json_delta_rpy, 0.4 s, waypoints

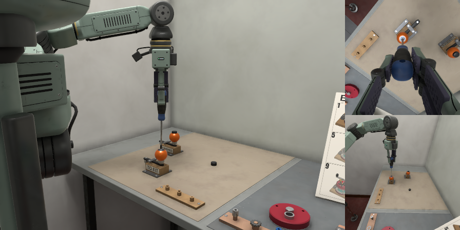R 674 22 251, 0 0 -100, 83 56 0, 29. Camera -93 -492 409, 83 51 -22, 52 -85 0

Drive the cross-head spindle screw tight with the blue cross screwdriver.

{"arm": {"position": {"x": -1.4, "y": -0.5, "z": -4.0}, "rotation": {"roll": -0.5, "pitch": 0.3, "yaw": -24.8}, "grip": 0.17}}
